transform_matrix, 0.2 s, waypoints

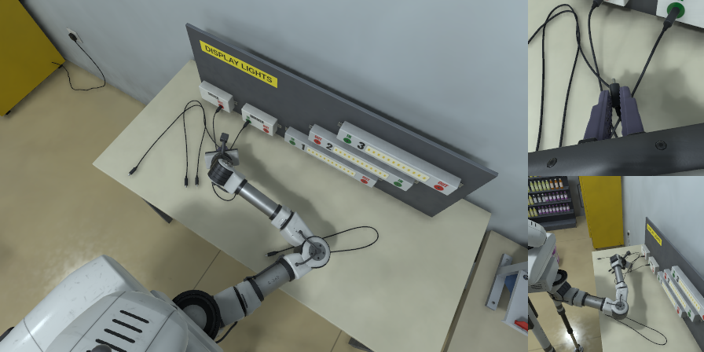R 688 349 71, 49 53 -69, 73 -68 -1, 12. Base. Camera 349 -134 1116, 31 26 -91, 63 -77 -1
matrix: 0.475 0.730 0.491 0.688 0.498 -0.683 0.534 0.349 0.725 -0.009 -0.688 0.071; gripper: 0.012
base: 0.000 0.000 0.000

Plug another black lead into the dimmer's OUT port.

matrix: 0.594 0.506 0.626 0.721 0.348 -0.863 0.367 0.322 0.725 0.000 -0.688 0.070; gripper: 0.000
